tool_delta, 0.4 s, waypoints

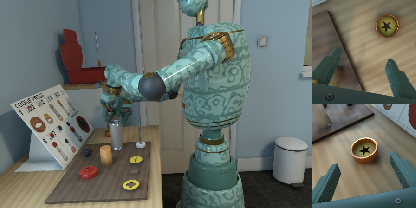R -235 380 1152, -28 46 -84, -95 2 32, 80. L -224 304 1005, -21 97 15, 57 -1 82, 72. Base. Camera 431, -1 25 97, 100 5 0

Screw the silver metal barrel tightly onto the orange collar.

R500500500500500500500 L446463444506472461500 B500500500
